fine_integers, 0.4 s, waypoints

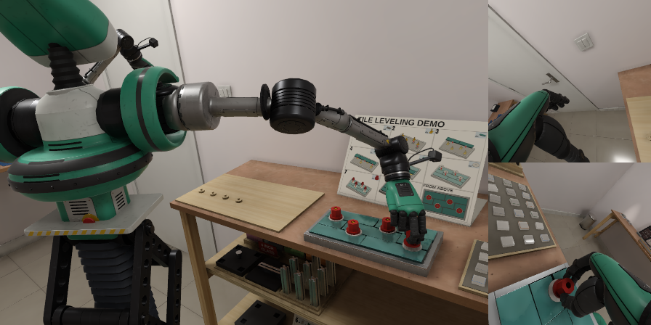R 67 -769 917, 1 0 -100, -99 -11 -1, 19, tips 14 30 123, 24 65 125, 6 63 124, -10 40 61, -21 39 54. L 548 61 1295, 0 0 -100, -100 0 0, 96, tips 15 12 123, 21 -106 124, 4 -106 125, -13 -107 122, -28 -104 102. Base. Camera -705 -554 1412, 92 21 -33, 18 -97 -13
6742,-76860,91737,-23324,20932,-36,1908,1426,2998,12345,2372,6543,12505,620,6269,12380,-978,3996,6063,-2094,3937,5426,54789,6119,129472,22204,-22214,15,9600,1509,1198,12309,2107,-10567,12423,400,-10621,12529,-1252,-10689,12155,-2811,-10439,10221,0,0,0

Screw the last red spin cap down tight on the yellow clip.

6680,-76941,91836,-23283,21045,-1,2357,1366,2748,12349,2450,6830,12500,622,6521,12398,-975,4009,6258,-2017,3947,5491,54752,6069,129508,22217,-22206,-7,9600,1509,1198,12309,2107,-10567,12423,400,-10621,12529,-1252,-10689,12155,-2811,-10439,10221,-8,41,-1
